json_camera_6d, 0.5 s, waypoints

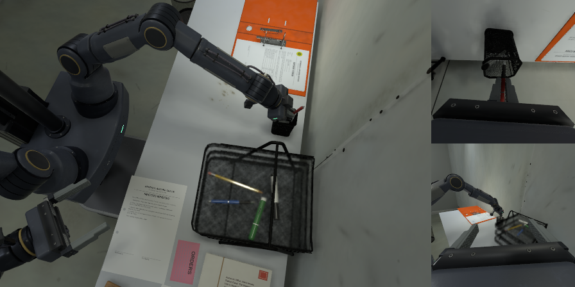R -265 133 576, 83 -50 26, 56 68 -47, 110. L 267 -110 948, 64 24 73, 12 -97 21, 9. Camera 971, -1 -37 -93
{"right": {"position": [-0.265, 0.133, 0.576], "rotation": [-0.057, -0.537, -0.841, 0.558, 0.682, -0.473], "gripper": 0.110}, "left": {"position": [0.267, -0.110, 0.948], "rotation": [-0.756, 0.046, 0.653, 0.120, -0.971, 0.208], "gripper": 0.009}}

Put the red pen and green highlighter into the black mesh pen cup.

{"right": {"position": [-0.265, 0.134, 0.575], "rotation": [-0.058, -0.538, -0.841, 0.558, 0.681, -0.474], "gripper": 0.110}, "left": {"position": [0.261, -0.102, 0.989], "rotation": [-0.761, 0.048, 0.647, 0.119, -0.970, 0.212], "gripper": 0.020}}
